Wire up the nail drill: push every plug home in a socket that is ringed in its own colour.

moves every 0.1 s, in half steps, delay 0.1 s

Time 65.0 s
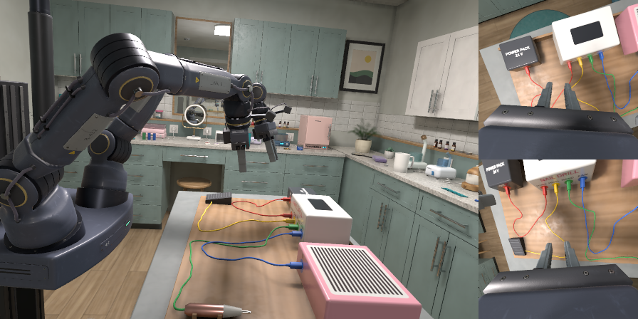C511 R508548460517595525502525403024e450490383 L536548499534593488466500406023e439478518

hold
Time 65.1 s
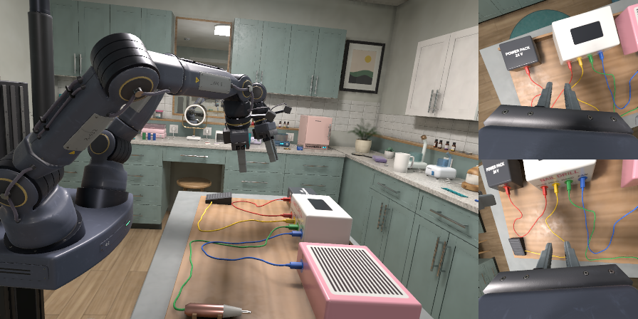C511 R508548460517595525502525403024e450490383 L536548499534593488466500406023e439478518

done
